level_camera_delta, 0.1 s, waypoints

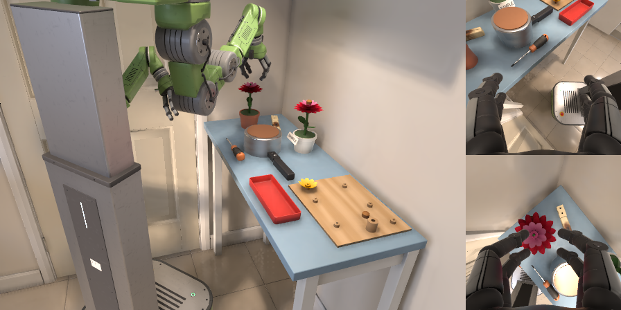R 102 393 1434, 9 94 32, 94 3 -35, 45, tips 18 -30 147, 18 31 146, -18 31 147, -18 -31 146. L -180 494 1271, 58 73 -36, -50 -2 -86, 126, tips 18 74 147, 18 -74 147, -18 -74 147, -18 74 147. Base. Camera 644, 1 48 88, 100 -2 0

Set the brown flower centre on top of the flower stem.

R536498463500499501489t500509497i500487496m500487496r500513496 L500500500500499501500 B500500501
